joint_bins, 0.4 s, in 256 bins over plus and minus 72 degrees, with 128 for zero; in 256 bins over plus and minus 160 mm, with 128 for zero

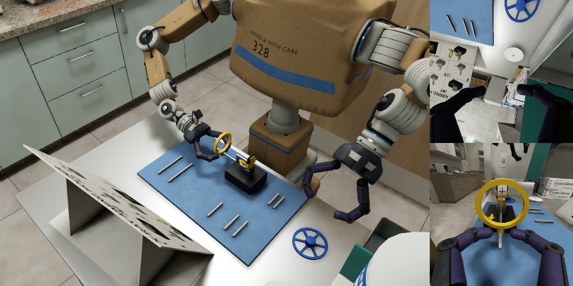R joints 54 39 -96 96 -5 25 137, 338 -2 60, 1 98 -20, 100 0 1, 26, tips 0 -22 130, 0 21 131. L joints 120 74 -104 133 -66 -15 70, 436 347 219, 66 -14 -74, -11 95 -28, 49, tips 0 33 130, 0 -33 130. Torso joints 518. Base. Camera 864 452 768, -53 -49 -69, -68 74 0

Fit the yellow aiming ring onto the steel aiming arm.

132 137 125 133 129 132 130 54 128 128 128 128 128 128 128 128 128 128 128 128 128 99 128 128 128 128 128 128 128 128 128 128
